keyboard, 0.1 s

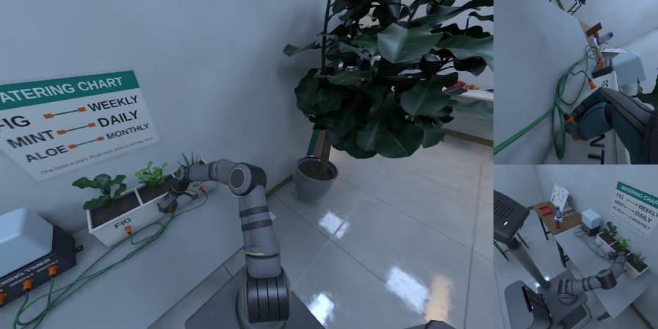R -348 632 448, -18 96 21, -76 0 -64, 8, tips 13 28 104, 14 49 105, 2 49 105. Base. Camera 688, 0 63 77, 100 0 0

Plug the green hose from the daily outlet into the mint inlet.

> a3 w3 x8
